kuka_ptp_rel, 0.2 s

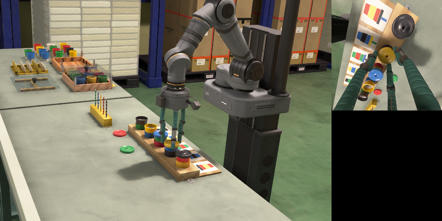R joints -74 66 30 115 -10 41 17, 435 199 83, 1 1 -100, 34 94 1, 54. Torso joints 787. Base. Camera 1111 1427 706, -44 -83 -34, -89 44 6

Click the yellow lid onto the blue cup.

PTP_REL {A1 -0.03, A2 -0.01, A3 -0.06, A4 0.03, A5 -0.01, A6 0.03, A7 0.03}
GRIP(45.1)
